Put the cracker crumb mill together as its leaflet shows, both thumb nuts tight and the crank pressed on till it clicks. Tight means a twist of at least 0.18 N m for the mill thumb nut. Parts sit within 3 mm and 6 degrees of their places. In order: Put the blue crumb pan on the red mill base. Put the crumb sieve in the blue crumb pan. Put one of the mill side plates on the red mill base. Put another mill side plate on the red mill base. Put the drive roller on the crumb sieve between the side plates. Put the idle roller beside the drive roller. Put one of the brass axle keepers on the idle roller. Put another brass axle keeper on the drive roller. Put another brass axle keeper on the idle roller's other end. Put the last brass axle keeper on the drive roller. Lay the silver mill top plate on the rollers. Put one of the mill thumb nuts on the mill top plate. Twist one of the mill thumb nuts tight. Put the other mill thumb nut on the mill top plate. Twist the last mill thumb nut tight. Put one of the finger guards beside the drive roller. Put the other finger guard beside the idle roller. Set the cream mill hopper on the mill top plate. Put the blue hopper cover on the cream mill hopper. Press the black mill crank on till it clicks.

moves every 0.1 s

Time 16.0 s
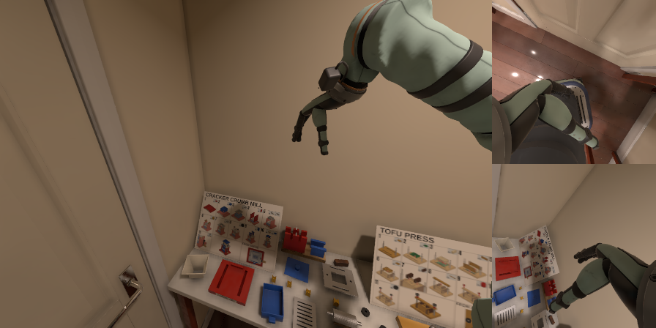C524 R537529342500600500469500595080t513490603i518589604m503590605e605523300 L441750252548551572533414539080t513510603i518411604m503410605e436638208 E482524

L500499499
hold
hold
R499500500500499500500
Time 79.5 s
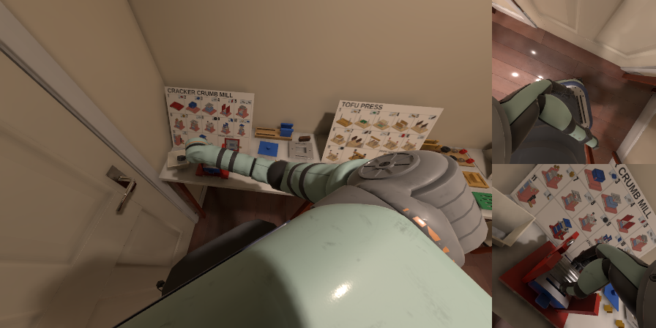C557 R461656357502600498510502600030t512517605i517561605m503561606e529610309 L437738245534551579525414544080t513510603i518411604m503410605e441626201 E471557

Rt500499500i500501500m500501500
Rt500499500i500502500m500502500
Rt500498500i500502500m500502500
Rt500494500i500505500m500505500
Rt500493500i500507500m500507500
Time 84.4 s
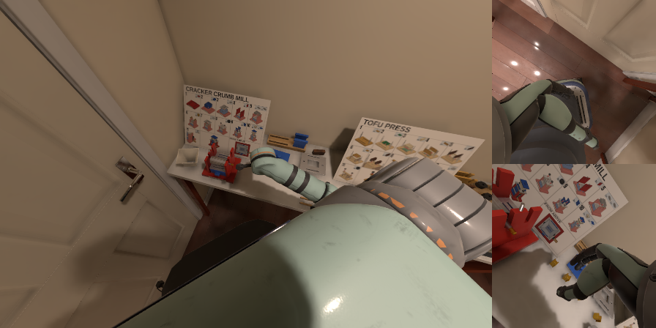C557 R518648343501600499518500598046t513510605i518569606m503568606e580619289 L438739246534550580525414544080t513510603i518411604m503410605e442626202 E471557

hold
hold
hold
hold
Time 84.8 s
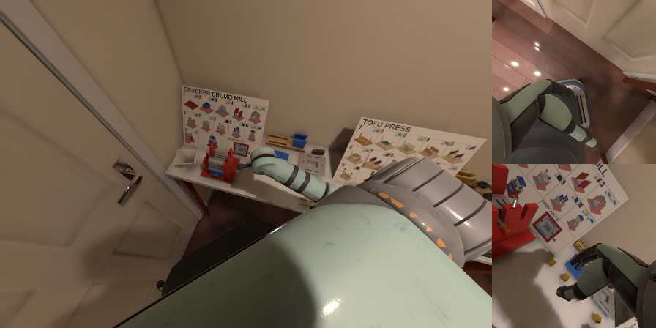C557 R517649342501600499518501598046t513510605i518569606m503568606e578619287 L436738245533551579525414545080t513510603i518411604m503410605e440626200 E471557

hold
R504496497
R512496496
R525501494500501500500
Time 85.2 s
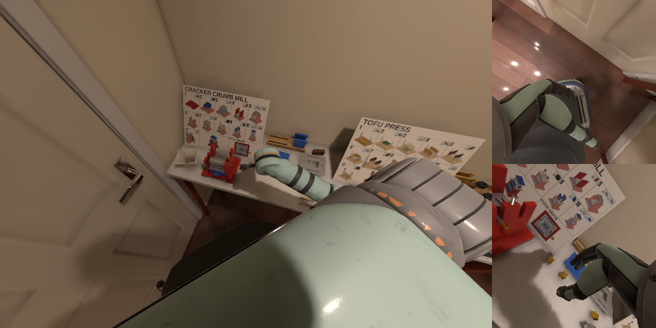C557 R520648342501600499518501598046t513510605i518569606m503568606e582618287 L437738245534551579525414544080t513510603i518411604m503410605e441626201 E471557

R537507491500502500500
R544512488500502500500e544478484
R546515487500502500500e547472484
R548514486500503500500e543469481
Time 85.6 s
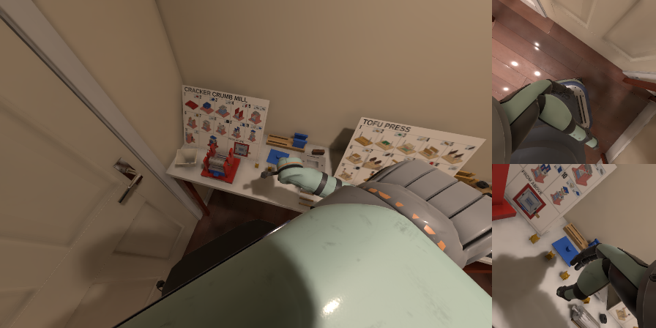C557 R540654336501600499521501598046t513510605i518569606m503568606e599609280 L437738245534551579525414544080t513510603i518411604m503410605e440626201 E471557

R548512486500503500500e539467480
R549510486501503500500e536464481
R548509487501503500500e532463482
R544508488500503500500e525466485
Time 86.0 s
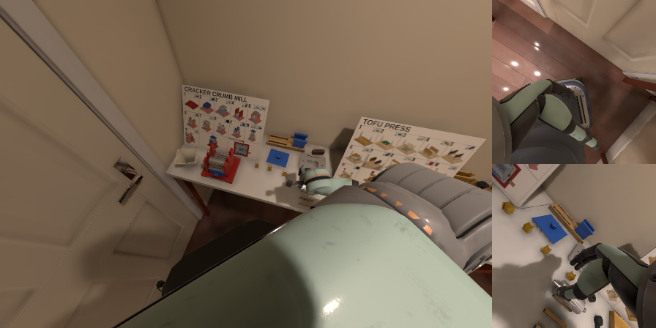C557 R562659330500600500526500597046t513510605i518569606m503568606e615593271 L437738245534551579525414544080t513510603i518411604m503410605e440626201 E471557

R538509490
R525510493500501500500
R513508496
R505504498
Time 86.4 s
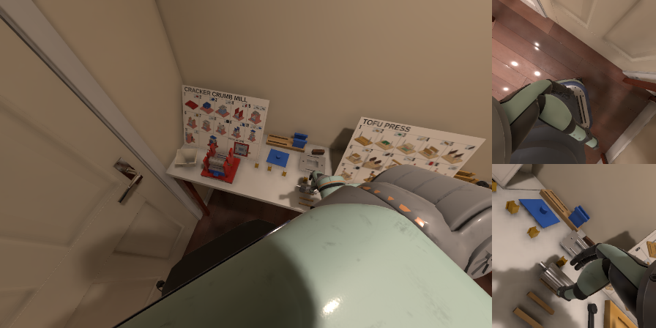C557 R572663327499600500527500596046t513510605i518569606m503568606e620585267 L437738245534551579525414544080t513510603i518411604m503410605e440626201 E471557

hold
hold
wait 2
R498499501
hold
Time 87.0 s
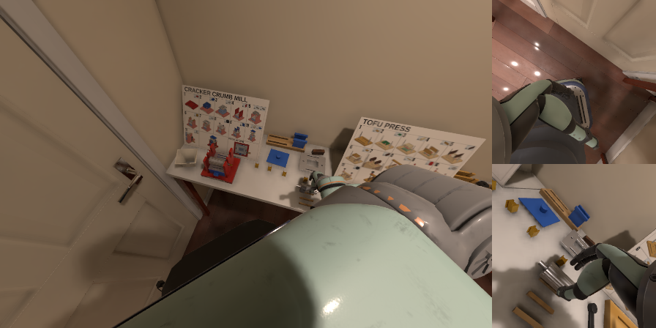C557 R572663327500600500527500596046t513510605i518569606m503568606e620585267 L437738245534551579525414544080t513510603i518411604m503410605e440626201 E471557

R498498501
hold
hold
hold
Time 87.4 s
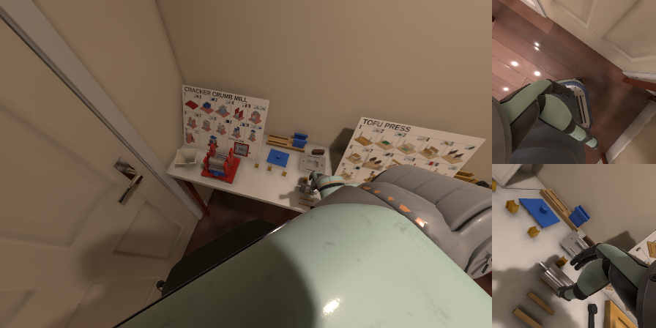C557 R572663327500600500527500596046t513510605i518569606m503568606e620585267 L437738245534551579525414544080t513510603i518411604m503410605e440626201 E471557

R500504501
R501510502
R500514502
R500516501
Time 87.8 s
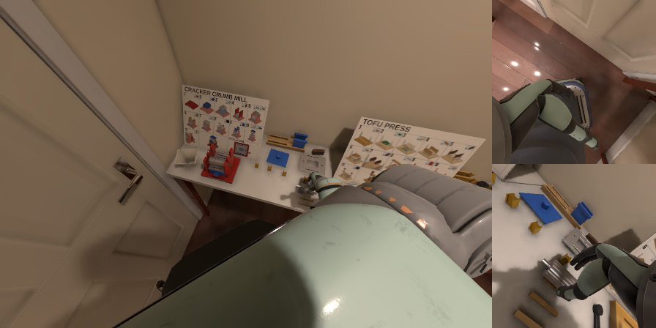C557 R572669328500600500527500596046t513510605i518569606m503568606e619588267 L437738245534551579525414544080t513510603i518411604m503410605e440626201 E471557

R500514500e496507502
R499511500e497505502
R499505500
R499500500
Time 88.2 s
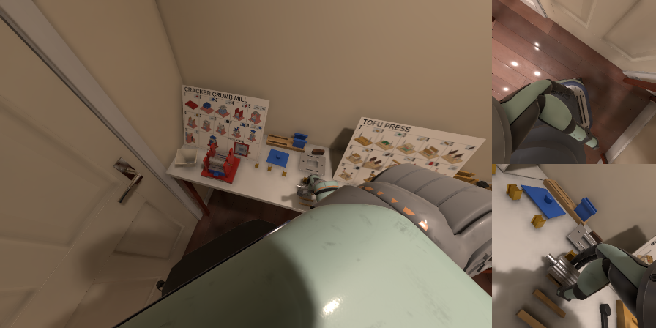C557 R572673328500600500527500596046t513510605i518569606m503568606e617590267 L437738245534551579525414544080t513510603i518411604m503410605e440626201 E471557

hold
Rt500505500i500495500m500494500
hold
Rt500505500i500495500m500494500
Rt500504500i500494500m500494500
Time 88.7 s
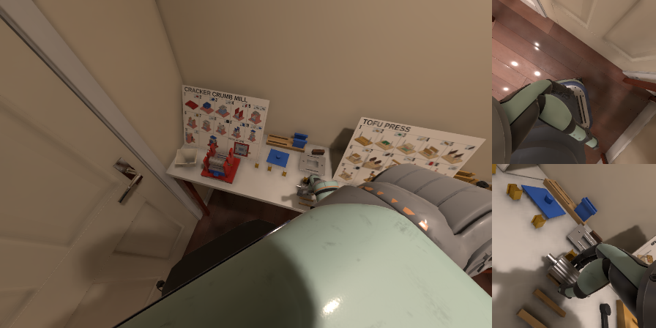C557 R572673328500600500527500596035t513515605i518564606m503562606e617590267 L437738245534551579525414544080t513510603i518411604m503410605e440626201 E471557

Rt500504500i500494500m500494500
Rt500504500i500494500m500499499
Rt500506499i500495499m500497498
Rt501520495i499488497m500492497
Rt503531489i499480493m500488496
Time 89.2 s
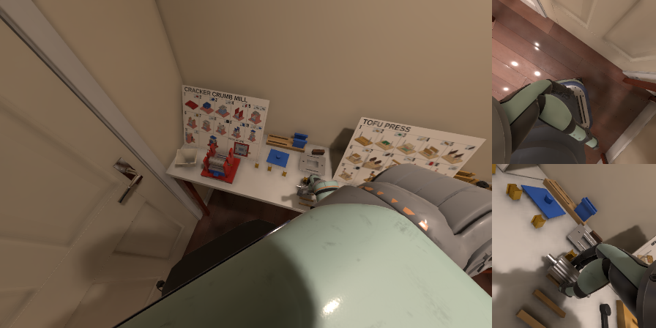C557 R572673328500600500527500596031t513517605i518560606m503561605e617590267 L437738245534551579525414544080t513510603i518411604m503410605e440626201 E471557

Rt503534487i499478492m500487496
Rt504534487i500477492m501486496
hold
hold
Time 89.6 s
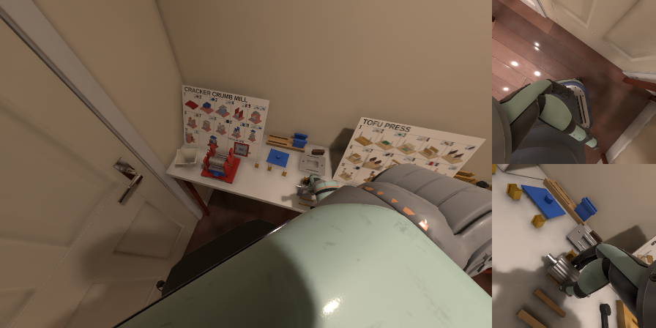C557 R572673328500600500527500596029t513518605i519559605m504560606e617590267 L437738245534551579525414544080t513510603i518411604m503410605e440626201 E471557

Rt503534486m500486495
hold
R498496500
R498490500
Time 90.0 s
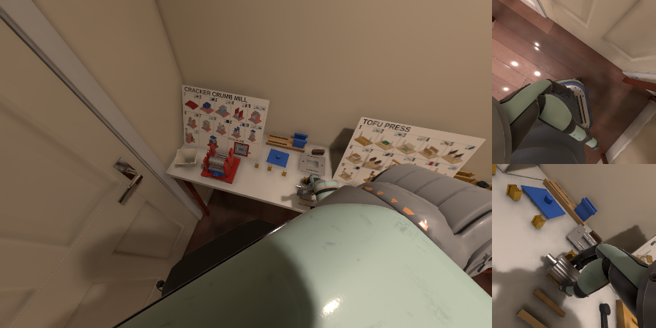C557 R572672328500600500527500596029t513518605i520559605m504560606e617590267 L437738245534551579525414544080t513510603i518411604m503410605e440626201 E471557

R496483502499500500500
R490477505498500500500
R478475509495500501500
R465477515492500502500e488513527
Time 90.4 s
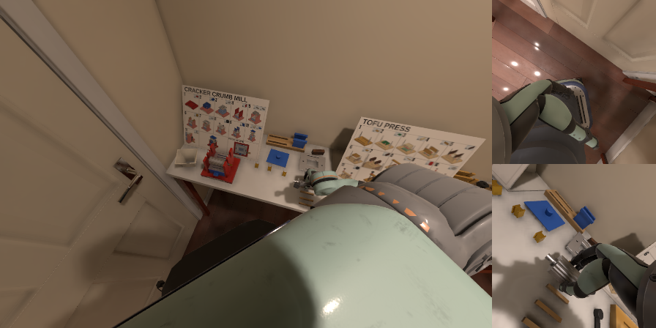C557 R565663331499600495527506596029t513518605i520559605m504560606e618589270 L437738245534551579525414544080t513510603i518411604m503410605e440626201 E471557

R456481520490500502500e481521534
R452484522490499503500e474526536
R451484521489499503500e469526537
R452483520489499503500e465523538
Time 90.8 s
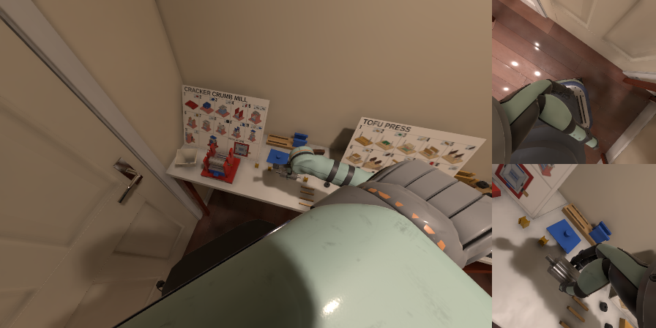C557 R545657339495598479526522594029t513518605i520559605m504560606e607600285 L437738245534551579525414545080t513510603i518411604m503410605e440626200 E471557

R453482520490499503500e462519538
R453481520490500503500e460515538
R453480519490500503500t505534486
R453480518491500503500
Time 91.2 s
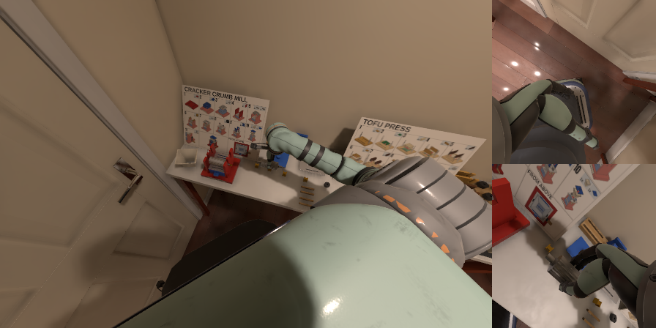C557 R524649347491593464525538589029t513518605i520559605m504560606e589607302 L437738245534551579525414544080t513510603i518411604m503410605e441626201 E471557

R454480518491500502500
R454480517492500502500
R454480517492500503500
R454481516492500503500
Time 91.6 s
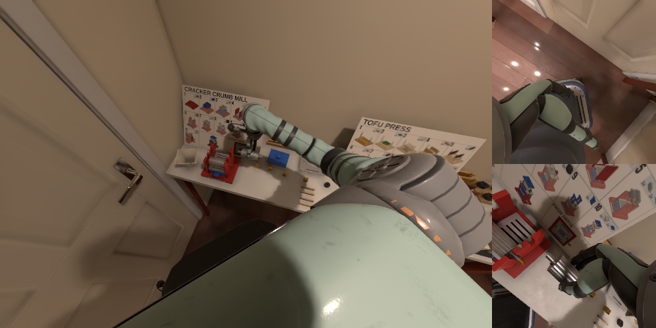C557 R504641354488586451523550583029t514518605i520559605m504560606e570605317 L437738245534551579525414545080t513510603i518411604m503410605e441626200 E471557

R453483515493501503500
R452485515493501503500
R454491514493501502500
R457498513494501502500
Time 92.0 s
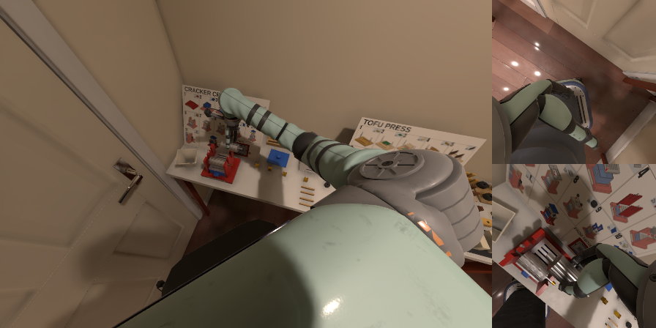C557 R485637360485580442522560577029t514518605i520559605m504560606e548599327 L437738245534551579525414545080t513510603i518411604m503410605e441626200 E471557

R465506510496501502500
R476514506498501502500
R487517502i497477491
R495515501
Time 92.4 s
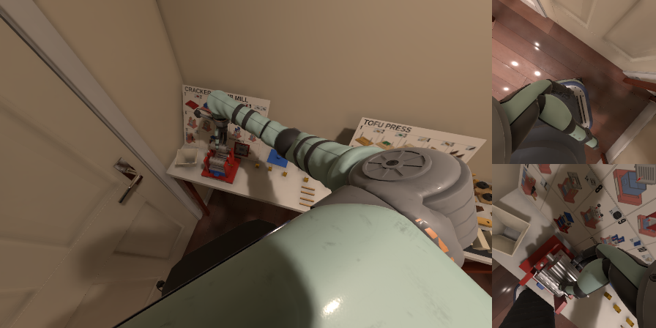C557 R473643363483576438522564573029t514518605i518559605m504560606e535595327 L437738245534551579525414545080t513510603i518411604m503410605e441626200 E471557

R499510500
hold
hold
hold
R501498500
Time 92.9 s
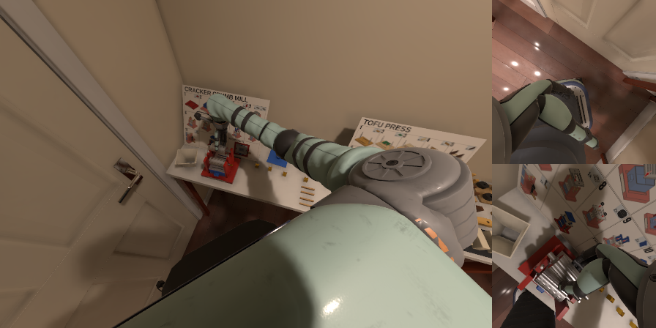C557 R472645363483577438522564574029t516518605i517560605m503559605e534596326 L437738245534551579525414544080t513510603i518411604m503410605e441626200 E471557

Rt501534486i500477492
R501499499500498501500
R501501499500496502500
R501501499501495503500
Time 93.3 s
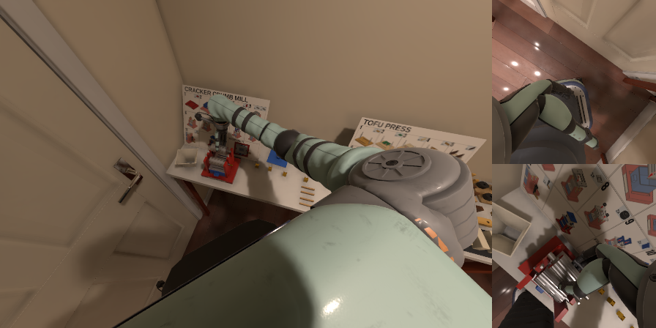C557 R472646363484577438517564575029t515518605i517560605m503559605e534596326 L437738245534551579525414544080t513510603i518411604m503410605e441626200 E471557

R502501499501495504500
R502502499t500534486
R501502499
R500502499500499500500
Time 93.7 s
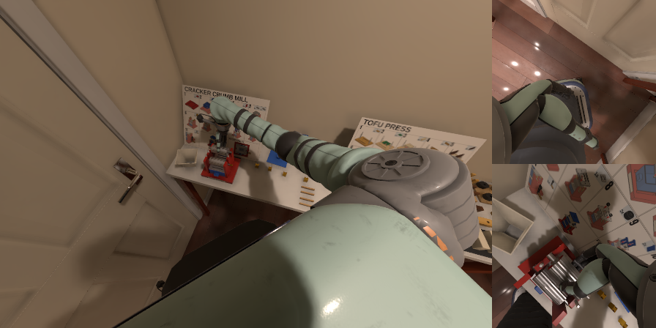C557 R473648363484577438513564576029t514518604i517559605m503559605e536597326 L437738245534551579525414544080t513510603i518411604m503410605e441626200 E471557

R500502499
R500502499
R501501499
hold
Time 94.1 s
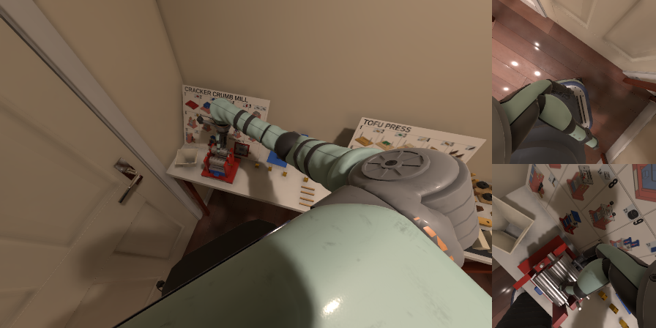C557 R473649363484577438513564576029t514518604i516559605m503559605e535597326 L437738245534551579525414544080t513510603i518411604m503410605e441626200 E471557

hold
R501502500
R501506500
R501509499t499534486m501488496
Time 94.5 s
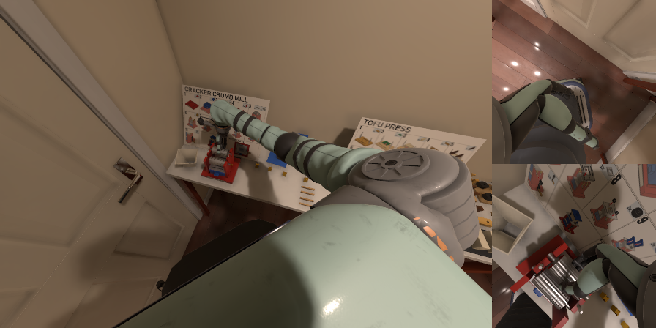C557 R473652363484576437513564576029t514518605i517559605m503559605e535597325 L437738245534551579525414544080t513510603i518411604m503410605e441626201 E471557

R501510499
R501509500
R501508500
R501505499
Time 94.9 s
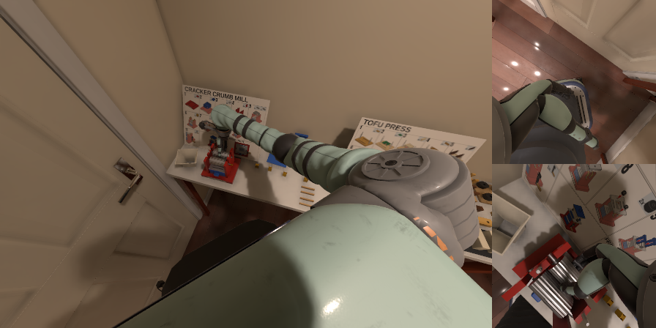C557 R473657363484576437513564575029t513518604i517559605m504559606e533598325 L437738245534551579525414544080t513510603i518411604m503410605e441626200 E471557

R501503499t500526492i500482495m500490497
Rt499509498i500494499m500497499
Rt499500500i500501500m500501500
Rt499499500i500501500m500502500
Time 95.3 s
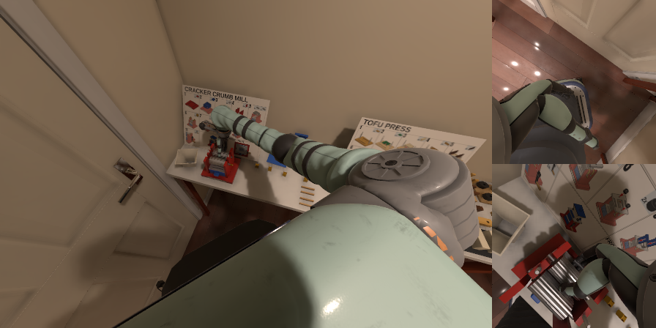C557 R473657363484577438513564576032t514515605i516561605m503560606e533598325 L437738245534551579525414544080t513510603i518411604m503410605e441626201 E471557

Rt499499500i500502500m500503500
Rt499499499i500502500m500503500
Rt499495499i500506500m500505500
Rt499493500i501507500m500506500
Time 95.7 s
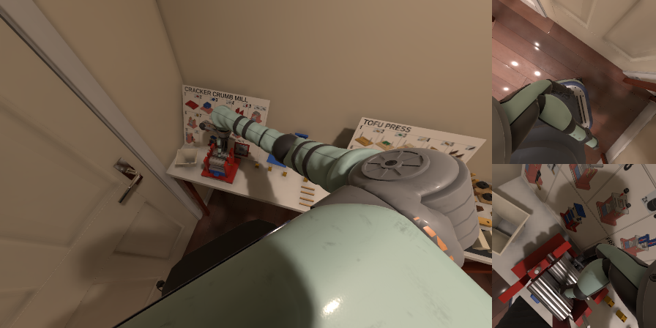C557 R473657363484577438512564576039t513512604i517565605m503564606e533598324 L437738245534551579525414544080t513510603i518411604m503410605e441626201 E471557

Rt499494500i501504500
hold
Rt499499500
Rt500502500
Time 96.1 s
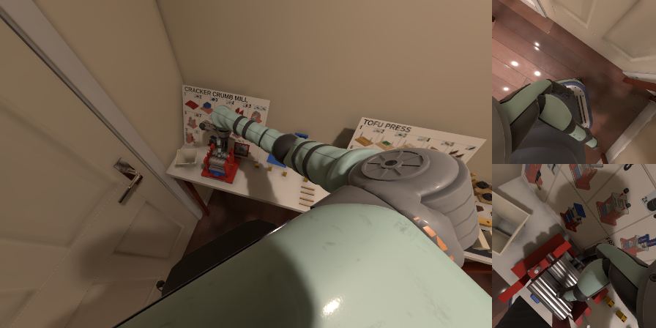C557 R473657363484577438512564576047t512508604i517567606m503568606e533598324 L437738245534551579525414544080t513510603i518411604m503410605e441626200 E471557

Rt500503500
hold
Rt500503501
hold
Rt501503500
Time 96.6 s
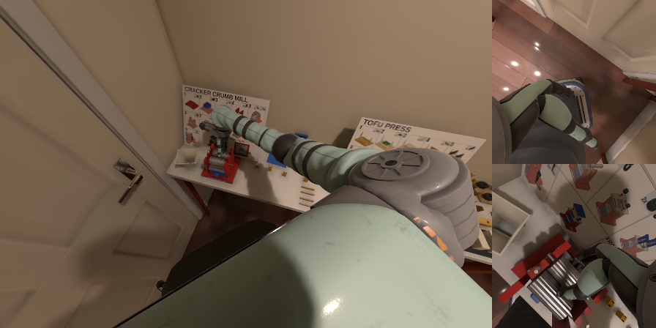C557 R473657363484576437512564576045t512510605i517567606m503568606e533598325 L437738245534551579525414544080t513510603i518411604m503410605e441626201 E471557

R501497501
R502493504
R503486508t500504500i500495500m500494500
R504480511t500505500
